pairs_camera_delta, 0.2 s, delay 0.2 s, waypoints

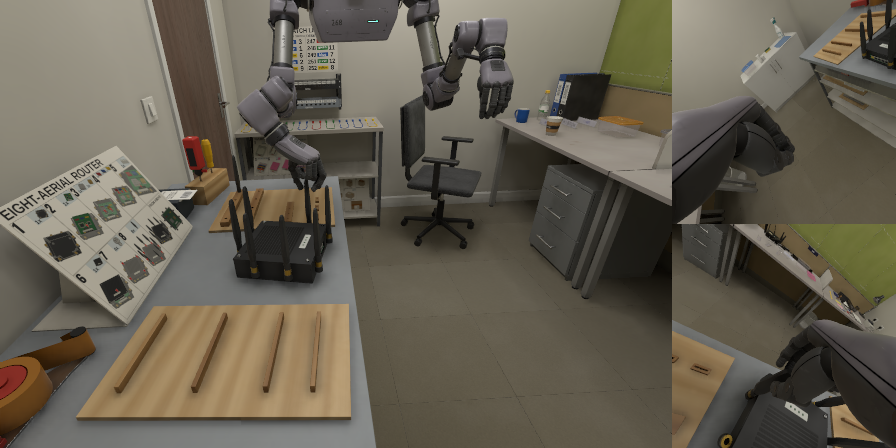R -75 -102 924, 4 88 47, 99 2 -12, 22, tips 15 29 124, 22 65 126, 5 65 125, -11 40 66, -27 38 59. L 407 -304 964, 3 89 46, 11 -46 88, 0, tips 14 -38 124, 21 -48 125, 5 -49 125, -11 -51 122, -29 -52 109. Base. Camera 1366, -3 -88 -47

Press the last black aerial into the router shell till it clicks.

R: position x=-22 y=-59 z=-10 rotation rx=+0.9 ry=+16.9 rz=+9.0 grip=+9 thumb thumb_x=+0 thumb_y=-5 thumb_z=+0 index index_x=+0 index_y=+4 index_z=-1 middle middle_x=+0 middle_y=+5 middle_z=+0 ring ring_x=+0 ring_y=+0 ring_z=+0 little little_x=+0 little_y=+0 little_z=+0 | L: position x=+0 y=+0 z=+0 rotation rx=-0.3 ry=+0.2 rz=+0.0 thumb thumb_x=+1 thumb_y=-3 thumb_z=-1 index index_x=+0 index_y=-3 index_z=+0 middle middle_x=+0 middle_y=+1 middle_z=-1 ring ring_x=-1 ring_y=-1 ring_z=+0 little little_x=+0 little_y=+0 little_z=+0 | base forward=+0 left=+0 turn_left=+0.0
